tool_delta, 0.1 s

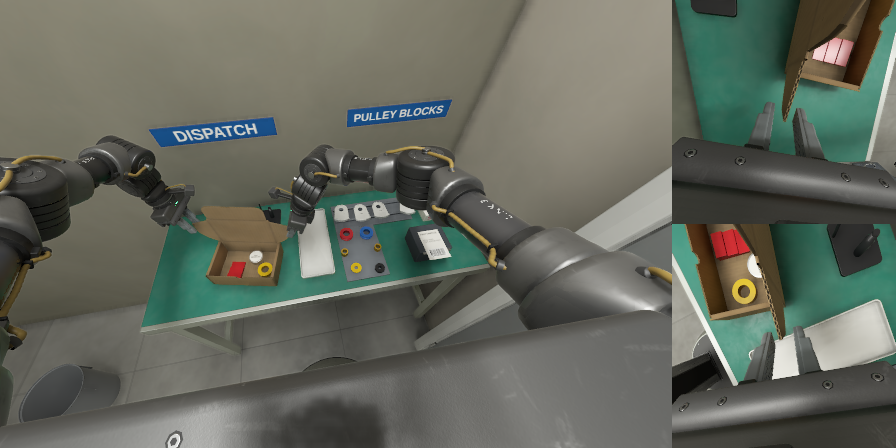R -146 632 435, -38 93 0, 3 1 100, 24. L -463 624 445, 21 98 -1, -3 -1 -100, 24. Base. Head -9 54. Camera 784, 0 81 59, 100 0 0

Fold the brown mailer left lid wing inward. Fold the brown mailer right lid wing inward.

R499500513500500500500 L500500513500500500500 B500500500
